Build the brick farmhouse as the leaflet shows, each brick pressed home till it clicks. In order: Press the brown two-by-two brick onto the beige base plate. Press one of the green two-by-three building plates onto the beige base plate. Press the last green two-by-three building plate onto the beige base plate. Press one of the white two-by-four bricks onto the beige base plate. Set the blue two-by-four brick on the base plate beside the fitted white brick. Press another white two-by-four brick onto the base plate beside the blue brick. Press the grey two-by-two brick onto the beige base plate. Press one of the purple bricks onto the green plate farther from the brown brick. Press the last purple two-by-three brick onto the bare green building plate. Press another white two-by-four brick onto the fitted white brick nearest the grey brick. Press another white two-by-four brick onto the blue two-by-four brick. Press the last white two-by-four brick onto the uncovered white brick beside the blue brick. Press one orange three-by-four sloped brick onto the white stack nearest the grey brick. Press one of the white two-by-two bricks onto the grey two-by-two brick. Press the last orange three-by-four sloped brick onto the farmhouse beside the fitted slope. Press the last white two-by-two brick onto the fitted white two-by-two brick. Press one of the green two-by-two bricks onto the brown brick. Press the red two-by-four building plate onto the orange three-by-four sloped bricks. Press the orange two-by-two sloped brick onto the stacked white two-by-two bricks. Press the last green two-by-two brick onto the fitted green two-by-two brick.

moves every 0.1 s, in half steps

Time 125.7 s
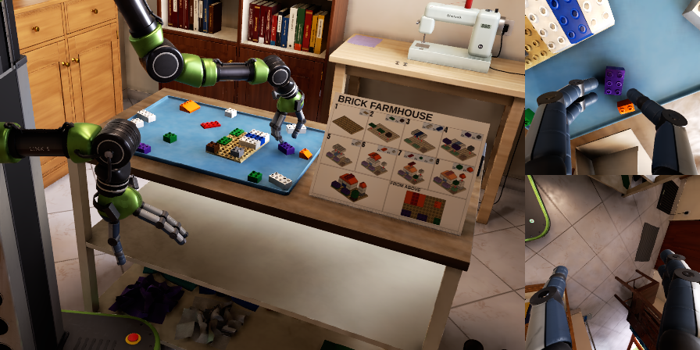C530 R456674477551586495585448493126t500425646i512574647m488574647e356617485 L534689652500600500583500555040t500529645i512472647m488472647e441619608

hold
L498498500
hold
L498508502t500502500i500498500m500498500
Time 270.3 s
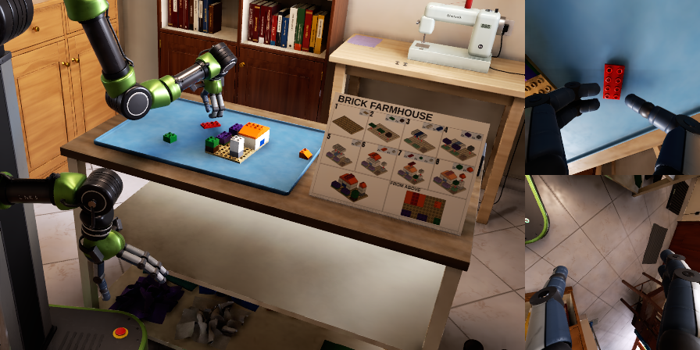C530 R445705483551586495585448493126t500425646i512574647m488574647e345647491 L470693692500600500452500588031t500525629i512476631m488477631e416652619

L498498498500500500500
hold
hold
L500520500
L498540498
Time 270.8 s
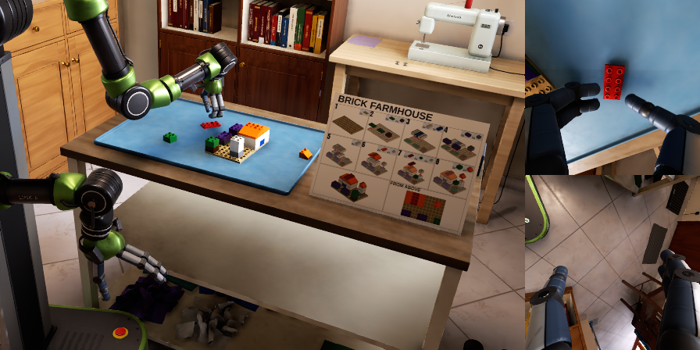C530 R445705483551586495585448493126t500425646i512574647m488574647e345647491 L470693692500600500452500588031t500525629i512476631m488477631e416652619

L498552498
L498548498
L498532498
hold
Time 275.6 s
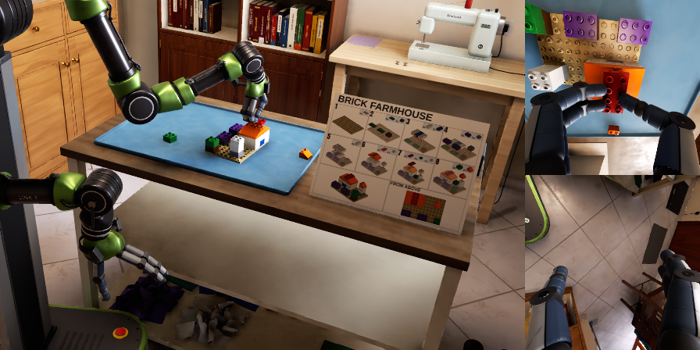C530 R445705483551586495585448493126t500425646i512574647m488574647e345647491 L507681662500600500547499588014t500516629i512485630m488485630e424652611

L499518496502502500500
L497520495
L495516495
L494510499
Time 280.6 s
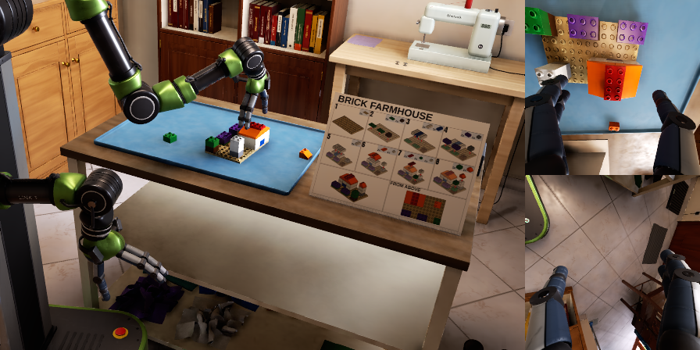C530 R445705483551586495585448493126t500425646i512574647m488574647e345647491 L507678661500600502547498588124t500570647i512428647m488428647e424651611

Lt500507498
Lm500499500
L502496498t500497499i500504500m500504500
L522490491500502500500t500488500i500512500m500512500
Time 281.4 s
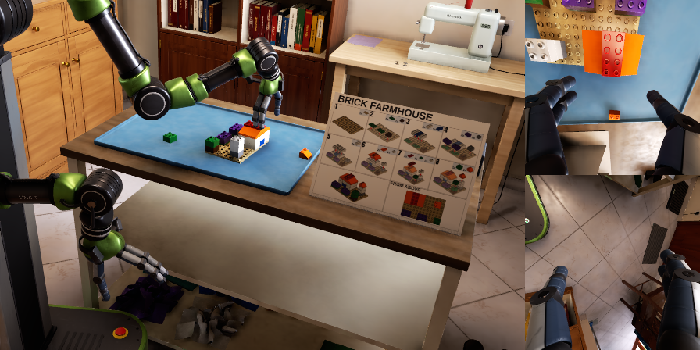C530 R445705483551586495585448493126t500425646i512574647m488574647e345647491 L520677656500600502550499587097t500557645i512443646m488443646e432648612

L633528447498504500500t500487500i500512500m500512500
L633538447t500487500i500512500m500513500
L626548450498502498500t500488500i500512500m500512500
L604552459t500488500i500512500m500512500
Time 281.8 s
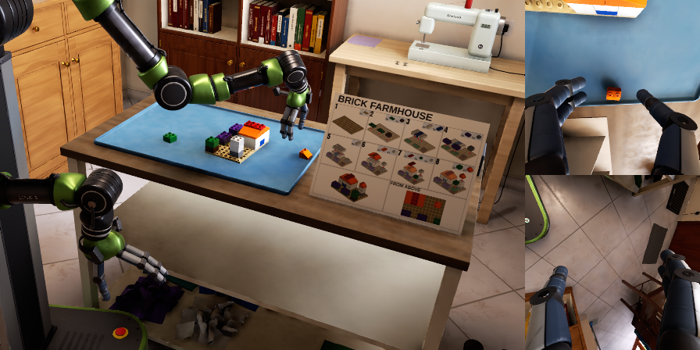C530 R445705483551586495585448493126t500425646i512574647m488574647e345647491 L541683648499600501551500586068t500542645i512457647m488457646e448640612

L576552468t500488500i500512500m500512500
L544536481t500495500i500511500m500512500
Lt500495500i500505500m500505500
L505506497t500497500i500505500m500505500
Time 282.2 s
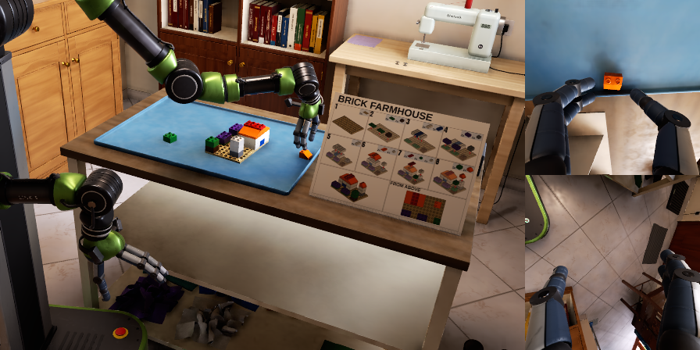C530 R445705483551586495585448493126t500425646i512574647m488574647e345647491 L549689645500600501551499586049t500533645i512467647m488468647e455634611

Lt500493499i500504499m500503499
Lt500498500i500502500m500502500
Lt500494499i500505499m500505499
L498506500t500502501i500500501m500500501
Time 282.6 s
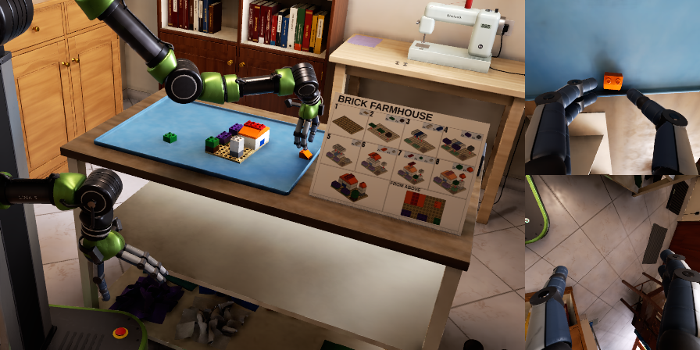C530 R445705483551586495585448493126t500425646i512574647m488574647e345647491 L549690645500600501551499586040t500528645i512471646m488471646e455634611

L500520500498502500500
L500534500
L500544500498504500500i500499500m500499500
L498544500
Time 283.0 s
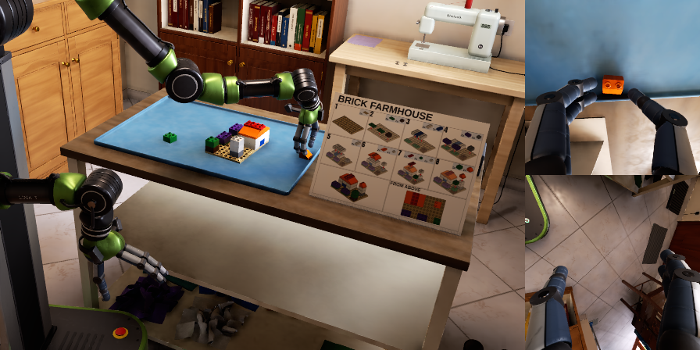C530 R445705483551586495585448493126t500425646i512574647m488574647e345647491 L549695645500600500552500585044t500531646i512470647m488470647e455633611

L498538500
L498526500
hold
L498506500500500500500
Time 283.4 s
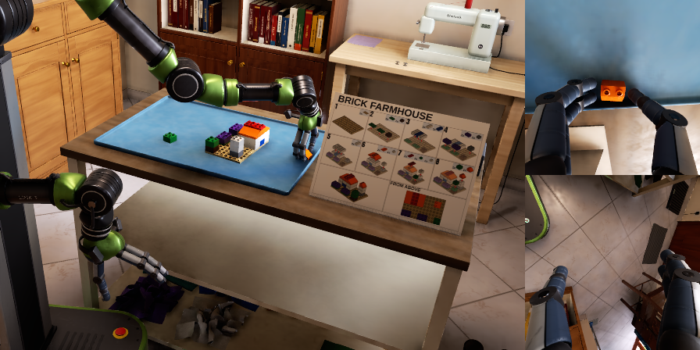C530 R445705483551586495585448493126t500425646i512574647m488574647e345647491 L549699645500600500553500585044t500531646i512470647m488470647e456633611

hold
hold
hold
Lt500495500i500505500m500505500
hold
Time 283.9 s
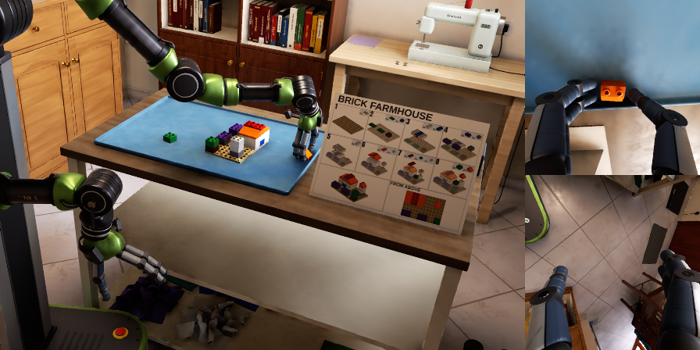C530 R445705483551586495585448493126t500425646i512574647m488574647e345647491 L549699645500600500553500585042t500530646i512471647m488472647e456633611

Lt500494500m500505500
Lt500494500i500505500m500505500
Lt500494500i500505500m500505500
Lt500493499i500505500m500505500
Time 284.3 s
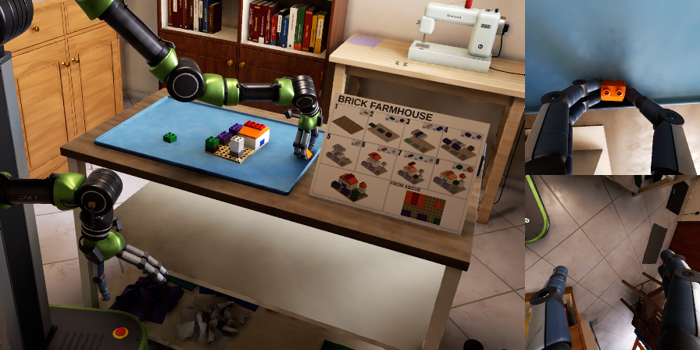C530 R445705483551586495585448493126t500425646i512574647m488574647e345647491 L549699645501600500553500585033t500527646i512477647m488477647e456633612

Lt500493499i500505500m500505500
Lt500493499i500505500m500505500
Lt500498500i500501500m500501500
Lt500487496i500509497m500509497
Lt500476490i500517493m500517493
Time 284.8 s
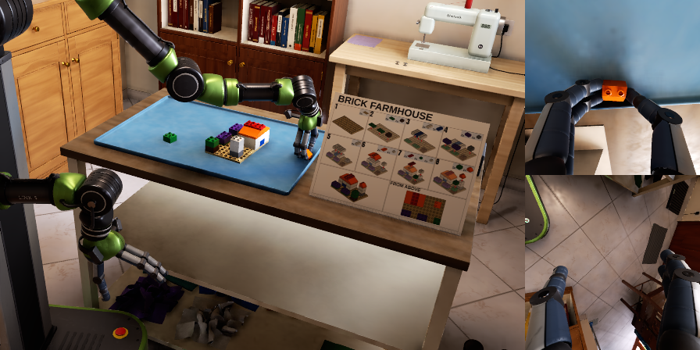C530 R445705483551586495585448493126t500425646i512574647m488574647e345647491 L549699645500600500553500585027t500524646i512480647m488480647e456633611

Lt500468484i500524490m500523490
L496498497500500500500t500470485m500523490
L496484497504494490500t500471486
L494468499506484477500m500524490
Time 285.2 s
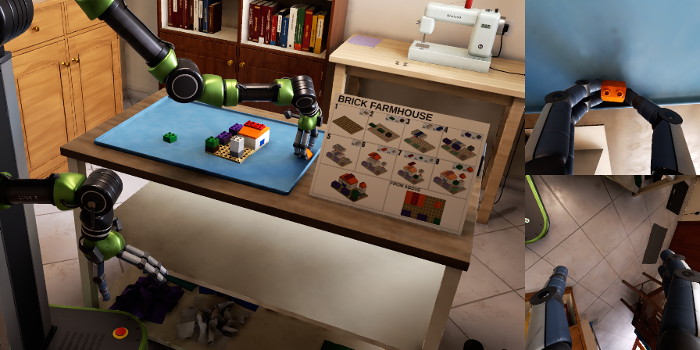C530 R445705483551586495585448493126t500425646i512574647m488574647e345647491 L549699645502600501552498586025t500522644i512480646m488480646e455633611

L490458500507460459500t500472487i500524490
L484456499505436446500
L480462499498414441500
L480468499489404441500
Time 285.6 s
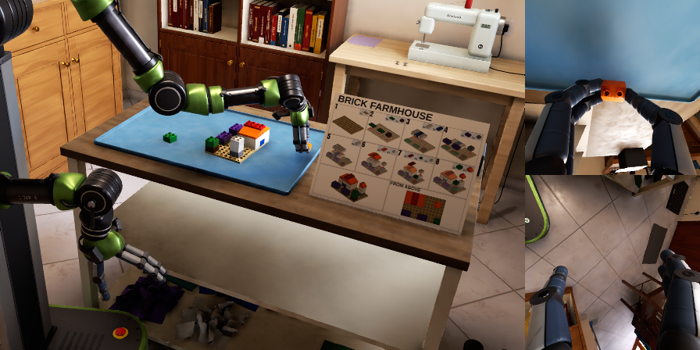C530 R444705483551586495585448493126t500425646i512574647m488574647e345647491 L548693645525597506525488596025t500522644i512480646m488480646e445642608

L480472501481400444500
L477476502472398447500
L473476502464398449500
L471476501457400452500
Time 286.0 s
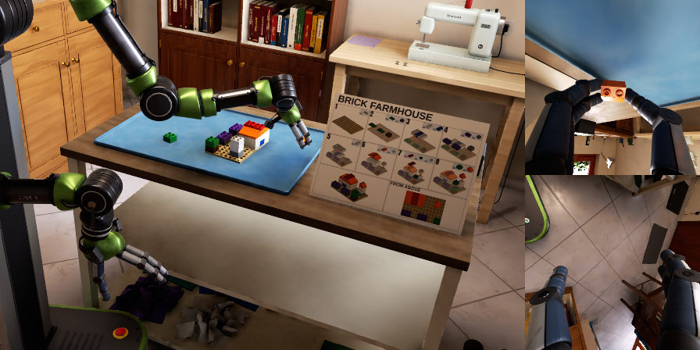C530 R445705483551586495585448493126t500425646i512574647m488574647e345647491 L545688645549586515462506592025t500522644i512480646m488480646e440645606

L468478499451402455500
L468480499446404457500
L466480498442406460500
L464482498438406461500
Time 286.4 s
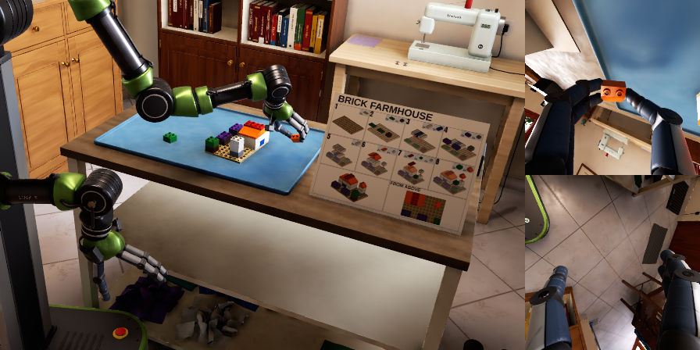C530 R445705483551586495585448493126t500425646i512574647m488574647e345647491 L540685645560578519428542555025t500522644i512480646m488480646e436647607

L460482495435408465500
L456482495433410466500
L454482494430410470500
L452484494427410474500
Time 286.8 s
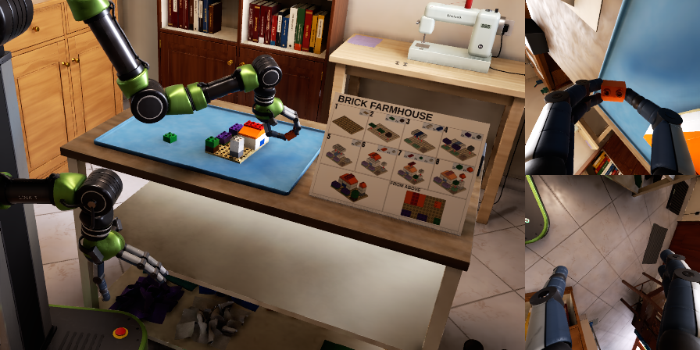C530 R445705483551586495585448493126t500425646i512574647m488574647e345647491 L534683645563574522425565496025t500522644i512480646m488480646e432649609

L450482494427410476500
L449484491426410480500
L447484491426410482500
L445486489425408486500
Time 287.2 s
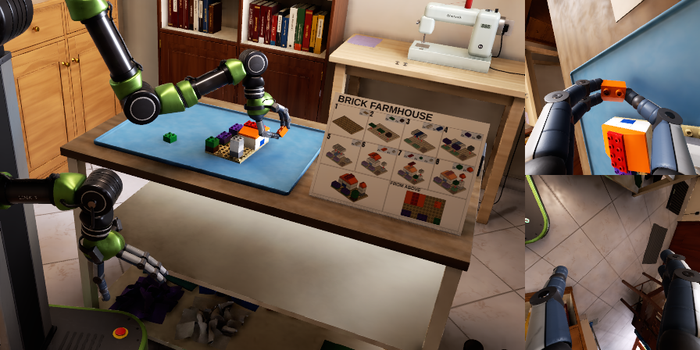C530 R445705483551586495585448493126t500425646i512574647m488574647e345647491 L526680644561576523449559438025t500522644i512480646m488480646e426651610

L443486488427408490500
L440486486428406494500
L438486486429404498500
L437488488433402501500
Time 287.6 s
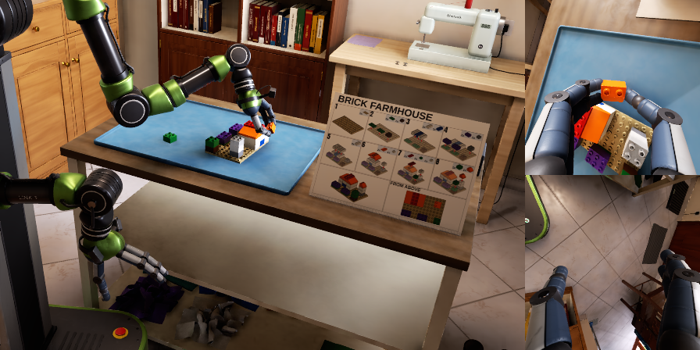C530 R445705483551586495585448493126t500425646i512574647m488574647e345647491 L517678642551583521493529405025t500522644i512480646m488480646e418654610

L436490485436400506500
L436492485440400510500
L434494485444398517500
L434496485447398524500
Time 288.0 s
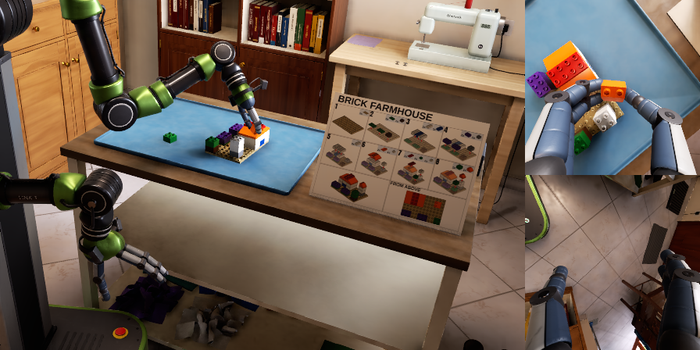C530 R445705483551586495585448493126t500425646i512574647m488574647e345647491 L506678640535592517545499410025t500522644i512480646m488480646e410656607

L436498483454398533500
L440502484459404540500
L451506488468422543500
L467510490477444541500
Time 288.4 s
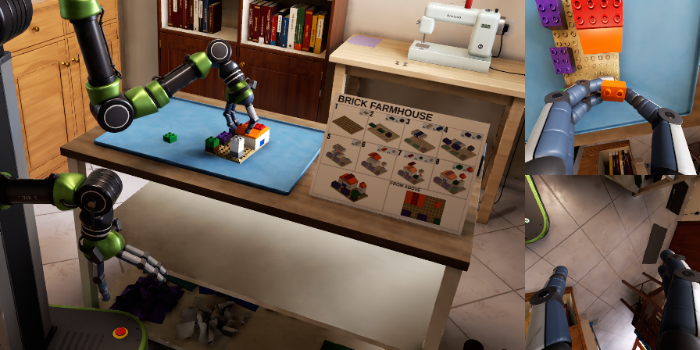C530 R445705483551586495585448493126t500425646i512574647m488574647e345647491 L497678638508599507582497443025t500522644i512480646m488480646e407656605

L481510495485466532500
L488508498492482521500t500473488i500525489m500525489
L494502499496490510500
hold
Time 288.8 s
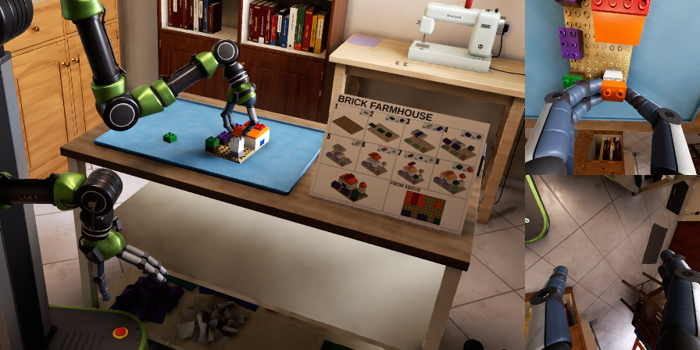C530 R445705483551586495585448493126t500425646i512574647m488574647e345647491 L495680637496600502588505453025t500522644i512480646m488480646e411656607

hold
L498498500500500500500
hold
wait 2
L496508499
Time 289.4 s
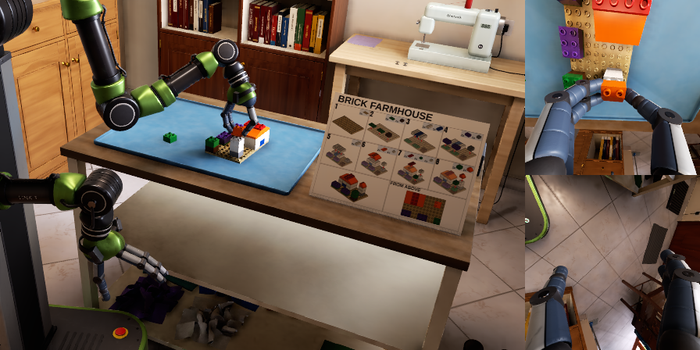C530 R445705483551586495585448493126t500425646i512574647m488574647e345647491 L495680637496600502588505453025t500522644i512480646m488480646e411655607

L496516501498502502500
L493518503
L495514505
L497508504
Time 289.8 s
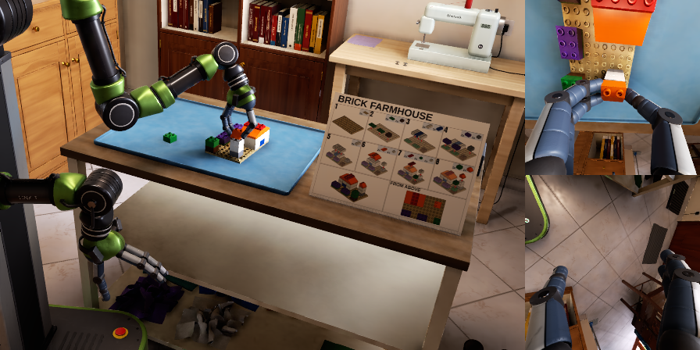C530 R445705483551586495585448493126t500425646i512574647m488574647e345647491 L494682638495600501588505453025t500522644i512480646m488480646e411656607

L499506504
L502502498
L503502494
L499502492
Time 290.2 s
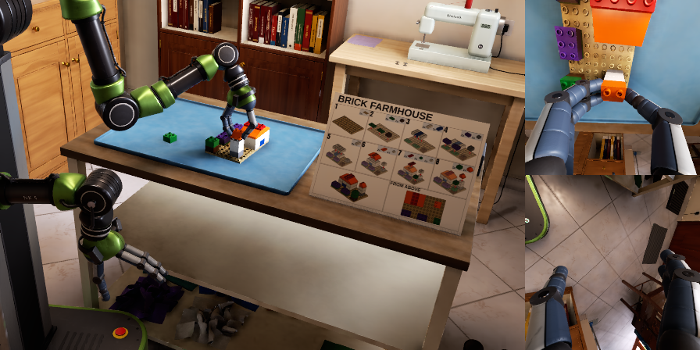C530 R444705483552586495585448493126t500425646i512574647m488574647e345647491 L495683638495600501588505453025t500522644i512480646m488480646e411656607

L493502493
L490502496
L492502501
L497500504
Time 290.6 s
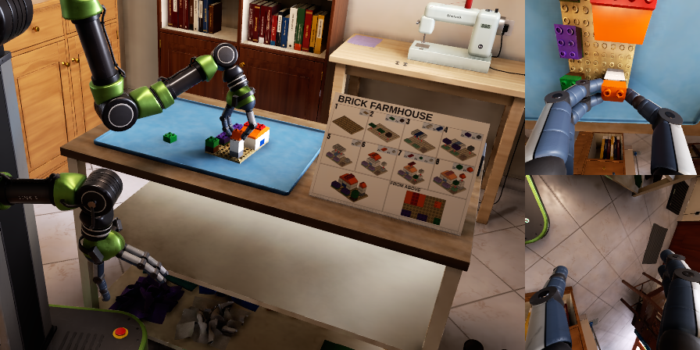C530 R445705483551586495585448493126t500425646i512574647m488574647e345647491 L494683637495600501588505453025t500523644i512480646m488481646e410656606

L503500505
L502502502
L500504500
L498510500
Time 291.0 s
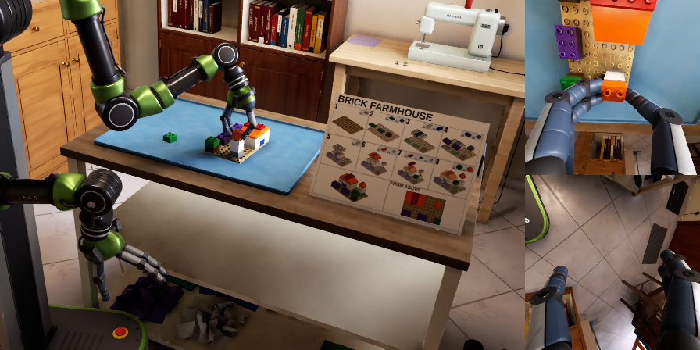C530 R444705483552586495585448493126t500425646i512574647m488574647e345647491 L494683638495600501588505452025t500523644i512480646m488481646e411656607

L498516500
L498522500
L498526500
L498522500
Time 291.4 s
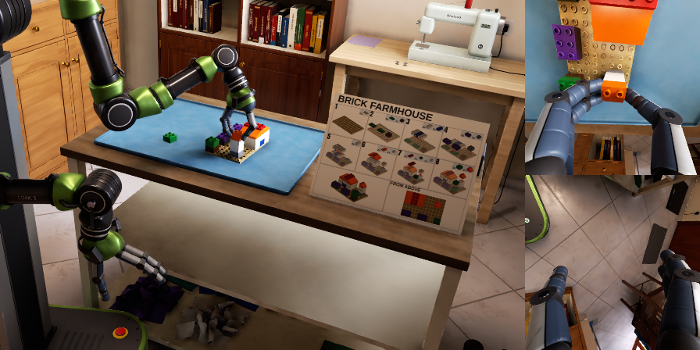C530 R444705483552586495585448493126t500425646i512574647m488574647e345647491 L494684638496600501588504452025t500522644i512480646m488481646e410656606

Lt500471487i500523491m500523491
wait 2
L498512502
L498506502
L498504502
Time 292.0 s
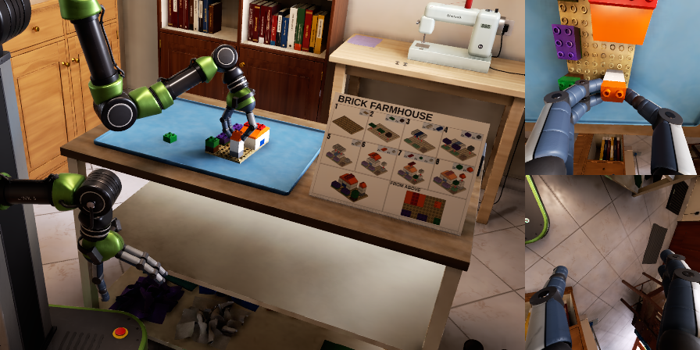C530 R444705483552586495585448493126t500425646i512574647m488574647e345647491 L494684637496600502588505452025t500522644i512480646m488480646e410656606

hold
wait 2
L498502500t500485495i500512496m500512496
L498498500t500499500i500501500m500501500
L498496500t500501500i500499500m500499500
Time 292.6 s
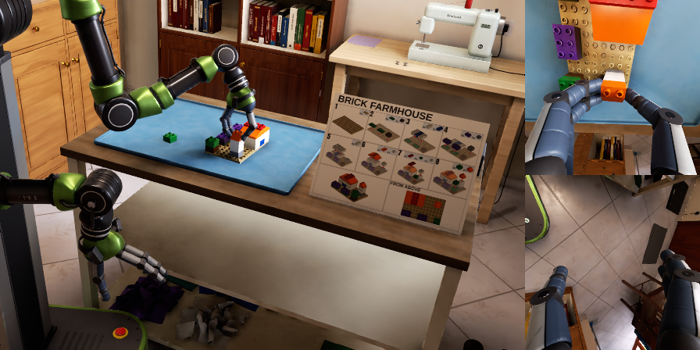C530 R444705483551586495585448493126t500425646i512574647m488574647e345647491 L494684637495600501588505453026t500523644i512479646m488479646e410656606

L498490500t500502500i500498500m500498500
L498472500t500503500i500497500m500497500
L492450501500502500500t500506500i500492500m500492500
L462442512503506496500t500507500i500493500
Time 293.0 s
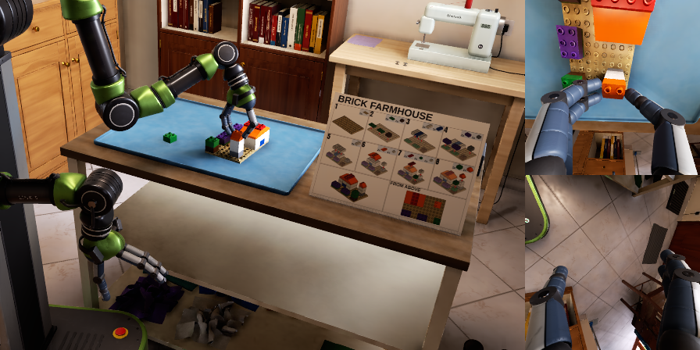C530 R445705483551586495585448493126t500425646i512574647m488574647e345647491 L494680638495600501588505452034t500527645i512475646m488476647e411656607

L423446526505512493500t500504501
L388466540508514491500
L369484545510516489500
L362500548512514490500
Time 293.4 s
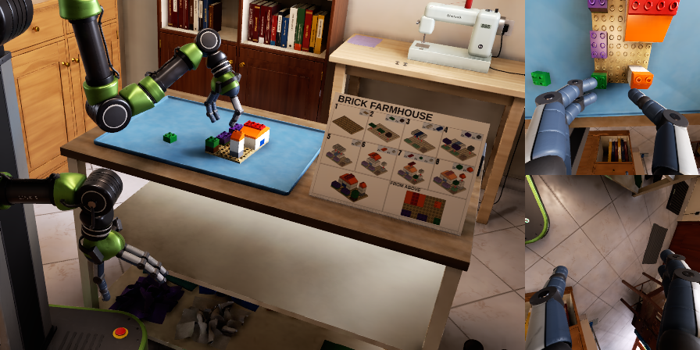C530 R445705483551586495585448493126t500425646i512574647m488574647e345647491 L480674643500600505585503447043t500531645i512470646m488470647e403657605

L362510548512512490500
L362518548512508490500
L364524548512506490500
L365534546512502490500
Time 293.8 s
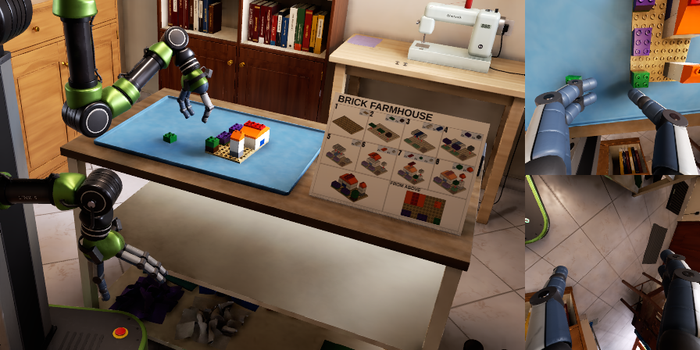C530 R444705483551586495585448493126t500425646i512574647m488574647e345647491 L459676651507599511582501442043t500531645i512470646m488470647e392657595

L371542545510500489500
L394548537510498491500
L423550526
L455538515
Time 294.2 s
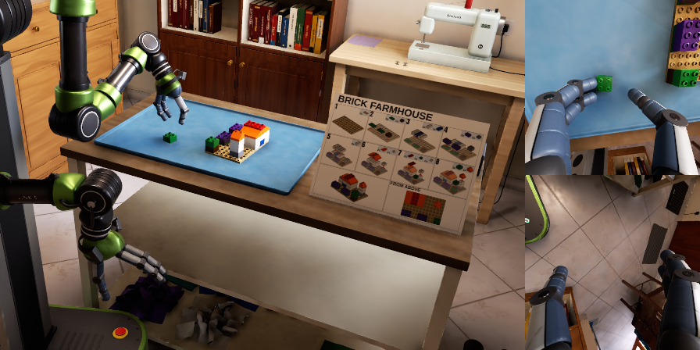C530 R444704483552586495585448493126t500425646i512574647m488574647e345647491 L443682657512598515582499442043t500531645i512470646m488470647e388656584

hold
hold
hold
hold
hold
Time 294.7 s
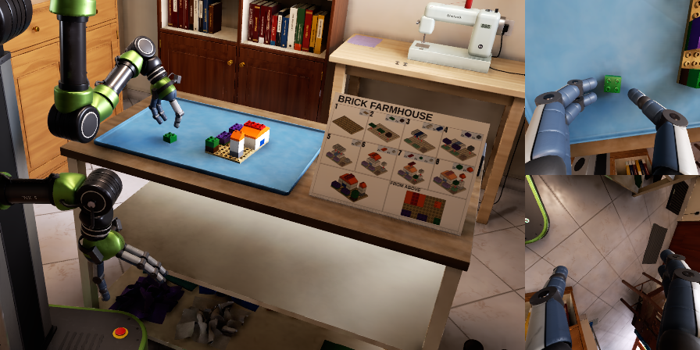C530 R444705483551586495585448493126t500425646i512574647m488574647e345647491 L439686659512598516582499443043t500531645i512470646m488470647e388656583

hold
L500500500
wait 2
R500498500 L500502500
R500490500e500490500 Le499490496
R500478500e500478500 Le497478491
R500468500e500466500 Le496464489
